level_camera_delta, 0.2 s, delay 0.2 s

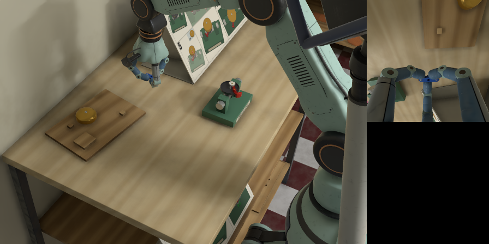R -61 929 1120, -1 100 1, -34 -1 94, 12, tips 0 -15 131, 10 4 131, -14 7 132. Base. Camera 1031, 2 70 72, 100 -3 0

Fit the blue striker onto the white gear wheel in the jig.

R578489502499569499488t500500499i496500499m504499497
